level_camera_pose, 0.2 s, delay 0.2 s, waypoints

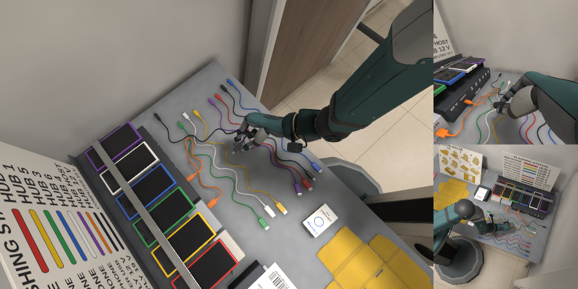R 34 590 191, -54 74 -40, -59 0 80, 0, tips 14 36 125, 16 56 127, 7 45 63. Base. Camera 719, -5 95 31, 100 5 0
R508648298446574460441500580000t500500500i500500500m500500500 B500500500

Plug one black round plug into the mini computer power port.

R509646301448576461441500581000t501510497i502489496 B500500501
